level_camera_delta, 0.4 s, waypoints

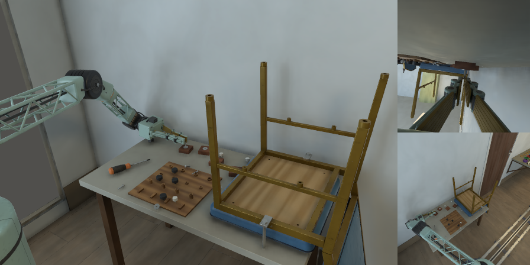R -124 742 1434, 83 11 -55, 55 -1 84, 9. Base. Camera 803, -2 44 90, 100 6 0

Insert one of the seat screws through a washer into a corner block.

R500507500500500500498 B500500500
